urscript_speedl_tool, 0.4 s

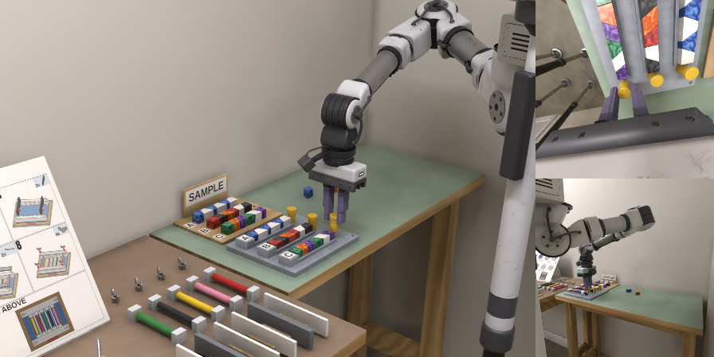R 147 637 1435, -1 100 1, -77 -1 64, 21. Base. Camera 701, 0 36 93, 100 -1 0

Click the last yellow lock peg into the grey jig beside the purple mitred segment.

speedl(in_tool([0.000, 0.001, 0.013, 0.00, 0.00, 0.00]), a=5)
rq_move(210)
set_base([0.000, 0.000, 0.000])
